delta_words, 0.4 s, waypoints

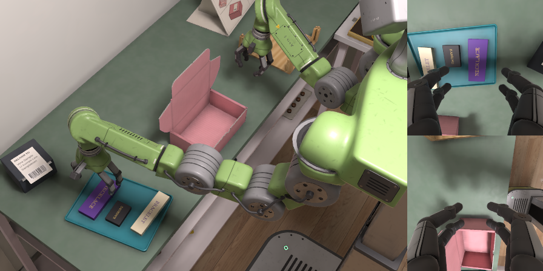R 195 1212 1211, -9 99 6, 81 11 -57, 44, tips 19 -30 146, 18 30 146, -18 30 146, -18 -30 147. L -269 1244 774, -1 100 0, -88 -1 48, 96, tips 19 56 147, 18 -56 147, -18 -56 147, -18 57 146. Base. Camera 1365, 2 80 60, 100 -3 0

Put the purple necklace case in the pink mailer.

R left 6 down 1 near 1 tipaway 0 open 1t500500500i500500500m500500500r500500500 L left 5 down 5 near 1 tipaway 0 open 1t500500500i500500500m500500500r500500500 B501500500
